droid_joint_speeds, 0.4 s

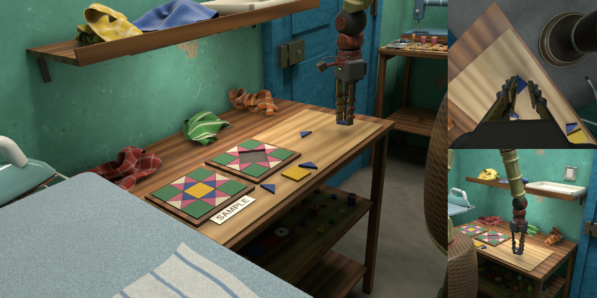R joints 7 17 42 100 -2 19 114, 491 -57 827, 0 -1 -100, -87 48 -1, 26. Torso joints 261. Camera -150 893 1273, 72 -54 -43, -63 -77 -9

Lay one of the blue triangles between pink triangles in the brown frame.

[-0.57, 0.05, -0.05, -0.09, -0.02, 0.08, 0.03, 0.84, 0.000]
